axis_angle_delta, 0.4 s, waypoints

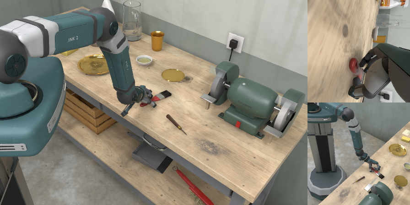R 422 536 0, 72 18 -67, -19 98 5, 17, tips 14 24 105, 17 68 107, 6 43 74. Camera 334 -556 856, 6 78 -62, 100 -5 3

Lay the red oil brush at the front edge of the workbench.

position: -0.1 -0.1 -0.7; rotation: -1.00 0.06 0.01 0.9; gripper: 1.2; thumb: 0.3 0.4 0.1; index: 0.0 -0.1 0.1; middle: 0.0 0.0 0.0
